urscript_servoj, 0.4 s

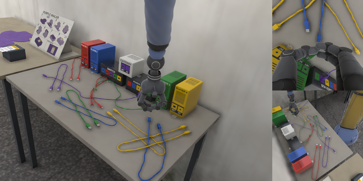R joints 63 95 -108 89 -40 -1 -1, 377 -910 61, 8 -7 -99, 7 100 -6, 0, tips 0 -9 158, 15 3 160, -15 7 160. Torso joints 920. Base. Camera -518 -732 673, 86 -9 -50, -4 -99 11
servoj([1.1036, 1.6613, -1.8901, 1.5517, -0.6943, -0.0143, -0.0226])
rq_move(255)
set_thumb([0.000, -0.009, 0.158])
set_index([0.015, 0.003, 0.160])
set_middle([-0.015, 0.007, 0.160])
set_torso([0.920])
set_base([0.000, 0.000, 0.0000])

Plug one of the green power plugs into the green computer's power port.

servoj([1.0916, 1.6383, -1.8968, 1.5192, -0.6672, -0.0158, -0.0544])
set_thumb([0.000, -0.007, 0.157])
set_index([0.015, 0.002, 0.159])
set_middle([-0.015, 0.004, 0.159])
set_base([0.000, 0.000, 0.0002])
